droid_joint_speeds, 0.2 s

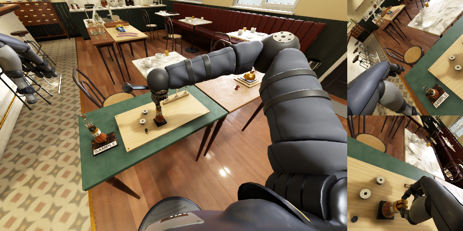R joints 110 29 -108 112 65 -77 96, 538 -74 955, 0 0 -100, 99 -14 0, 7, tips 8 31 124, 17 63 126, 6 45 63, -10 43 56, -22 42 51. L joints 116 55 -74 114 87 -99 59, 468 217 1174, 0 0 -100, -100 0 0, 96, tips 15 12 123, 21 -106 124, 4 -106 125, -13 -107 122, -28 -104 102. Torso joints 626. Base. Camera 126 -24 1337, 64 -20 -74, -30 -95 0

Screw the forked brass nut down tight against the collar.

[0.05, 0.11, 0.05, 0.05, 0.03, 0.14, -0.32, 0.85, 0.007, -0.035, 0.001, -0.003, 0.036, 0.001, 0.000, 0.000, 0.012, 0.001, -0.002, 0.009, -0.002, -0.003, 0.008, 0.00, 0.00, 0.00, 0.00, 0.00, 0.00, 0.00, 0.00, 0.000, 0.000, 0.000, 0.000, 0.000, 0.000, 0.000, 0.000, 0.000, 0.000, 0.000, 0.000, 0.000, 0.000, 0.000, 0.000, 0.000, 0.000, 0.00]
